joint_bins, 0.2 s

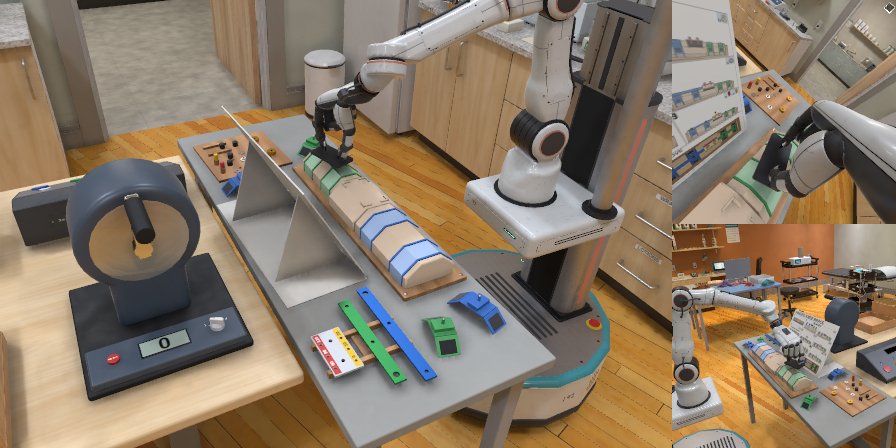R joints 7 2 111 -59 66 68, 573 -171 126, 4 0 -100, 31 -95 1, 32, tips 21 31 177, 21 105 178, 9 64 89, -15 60 80, -31 60 72. Torso joints 321. Base. Camera 1107 1013 825, -34 -73 -59, -91 41 2

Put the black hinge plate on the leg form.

106 130 125 117 160 150 33 128 128 128 128 128 128 128 128 128 128 128 128 128 128 128 128 128 128 128
